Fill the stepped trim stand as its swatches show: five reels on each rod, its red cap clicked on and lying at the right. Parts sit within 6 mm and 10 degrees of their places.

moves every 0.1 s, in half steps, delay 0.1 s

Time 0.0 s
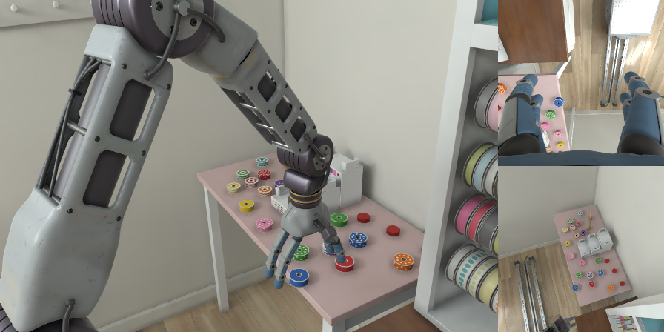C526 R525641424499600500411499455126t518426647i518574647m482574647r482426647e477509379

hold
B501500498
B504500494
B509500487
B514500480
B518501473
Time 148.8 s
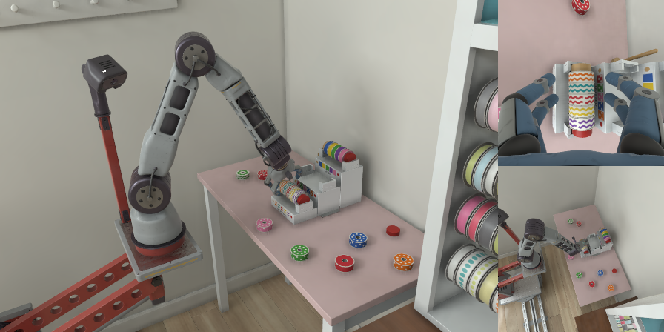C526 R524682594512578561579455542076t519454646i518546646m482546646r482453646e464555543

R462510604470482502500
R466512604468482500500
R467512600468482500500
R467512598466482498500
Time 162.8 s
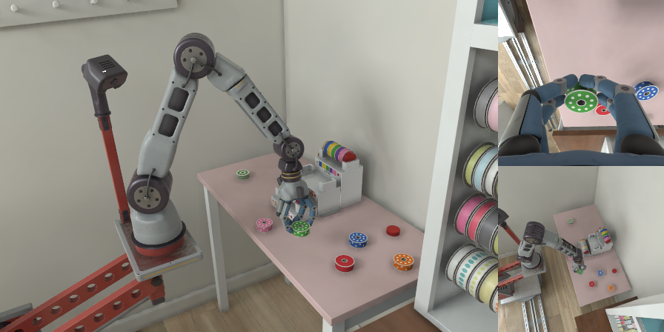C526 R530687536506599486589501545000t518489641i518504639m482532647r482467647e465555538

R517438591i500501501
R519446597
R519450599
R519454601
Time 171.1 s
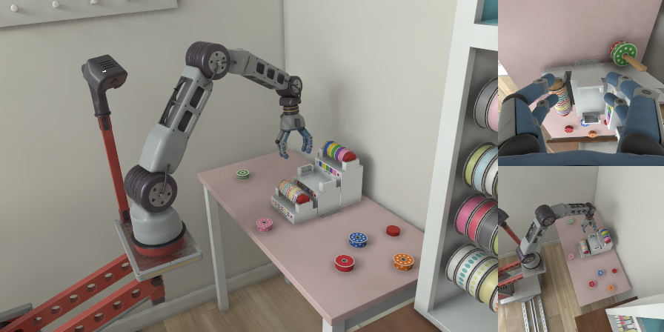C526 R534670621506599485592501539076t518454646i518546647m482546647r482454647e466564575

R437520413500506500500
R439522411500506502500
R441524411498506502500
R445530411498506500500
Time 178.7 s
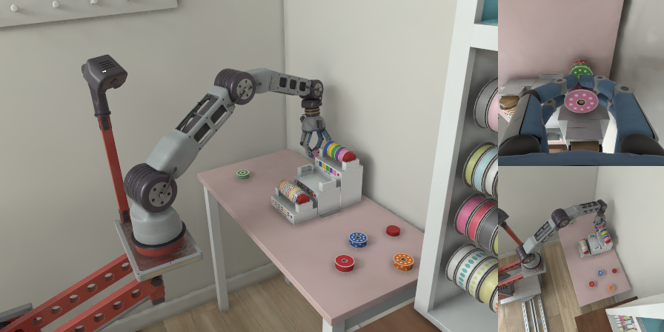C526 R560681645506599485589501545001t518488641i518505640m482533646r482467646e487593594

R500562500
R500550500
R500534500
hold
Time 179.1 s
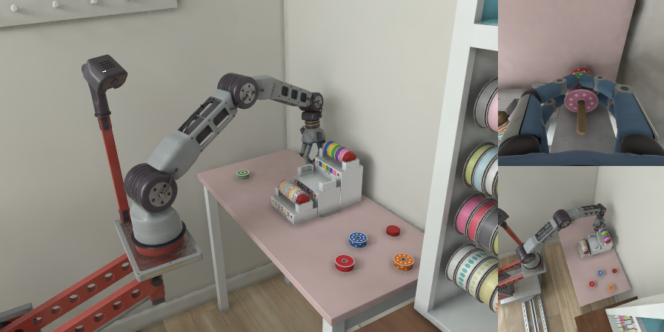C526 R559692645506599485589501545001t518488641i518505640m482533646r482467646e489597595

R500504500
hold
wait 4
Rt500496502i500504502m500476494r500524494
R500502500t500483505i500520506m500492499r500508499
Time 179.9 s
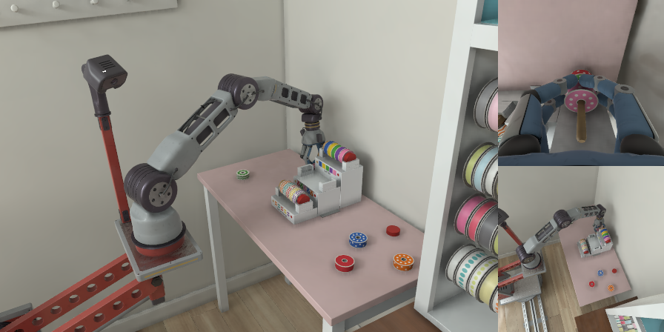C526 R559694645506599485589501545001t518488641i518505640m482533646r482467646e489597596

Rt500470505i500535507m500508500r500492500
Rt500471503i500536505m500513500r500487500
Rt500481501m500514500r500486500
Rm500509500r500491500
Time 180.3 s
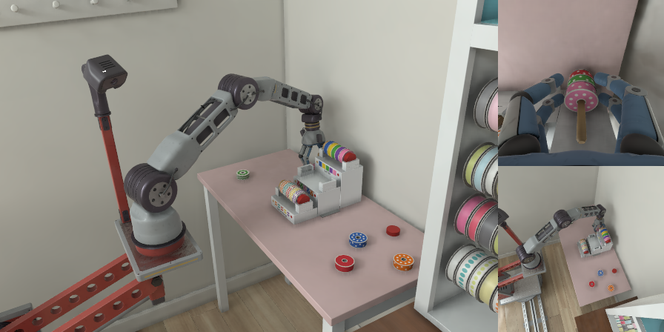C526 R559694645506599485589501545056t518462646i518534647m482538647r482462647e489597596

Rm500503500r500497500
R500496500
R500478500m500499500
R500456500
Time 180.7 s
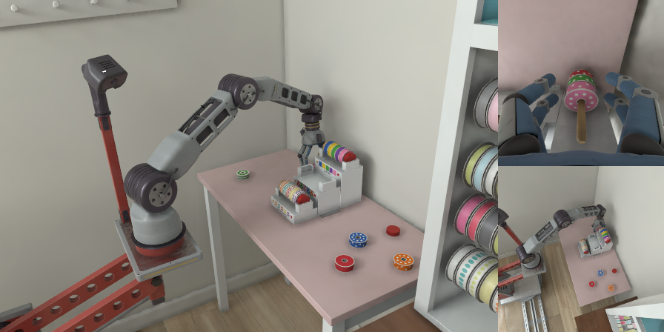C526 R559694645506599485589501545075t518454647i518545647m482547647r482453647e489597596

R500424498
R502402494
R503388484
R506392472500498500500
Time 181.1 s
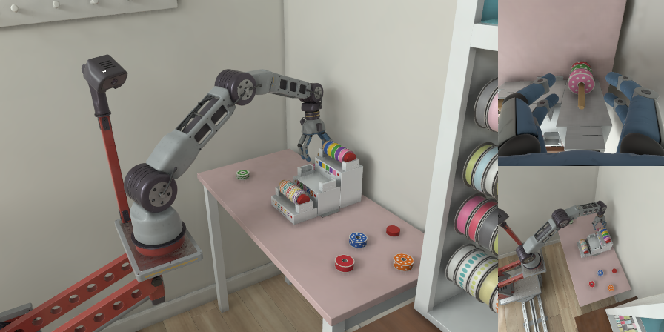C526 R560676644506599486589501545075t518454647i518546647m482546647r482453647e486590592

R509402451
R512416433
R513434415500498502500
R515450401
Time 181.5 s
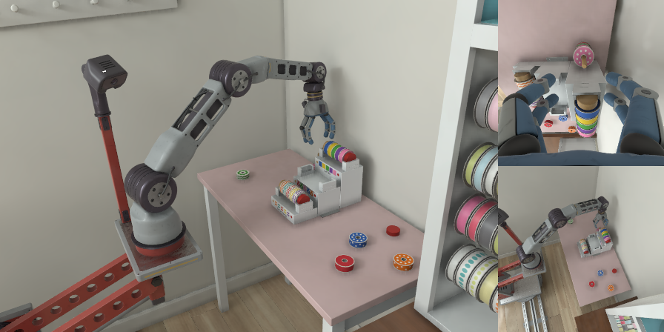C526 R562659635507599486589501546075t518454647i518546647m482546647r482453647e484583586

R514468393500498500500
R514482389
R514494387498498500500
R514504387
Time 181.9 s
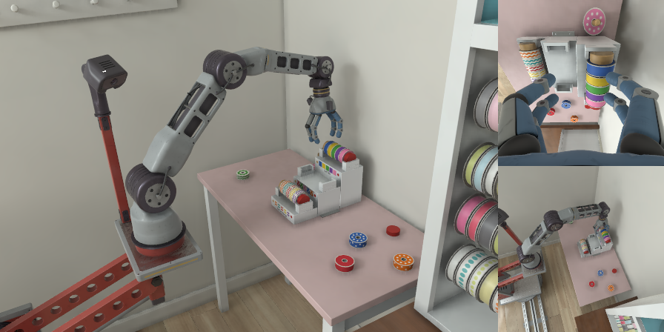C526 R565651614507599487588501547075t518454647i518546647m482546647r482453647e481572573

R514512389500498500500
R516520389500498500500
R518528391500498500500
R518536393498498500500
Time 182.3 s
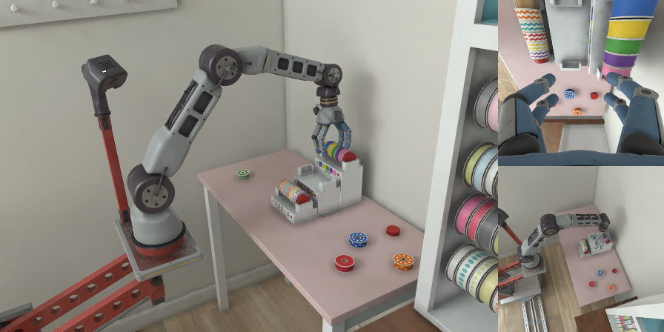C526 R568654587507599487587501549075t518454647i518546647m482546647r482453647e480566559

R516542397498498500500
R517548399500498500500
R519554401500498500500
R519560405
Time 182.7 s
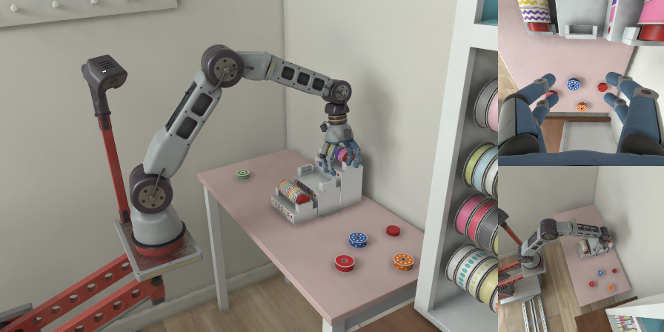C526 R571662568507599487587501550075t518454647i518546647m482546647r482453647e481566552

R519570413498498500500
R518578421
R515590437500498500500
R509598451500498498500
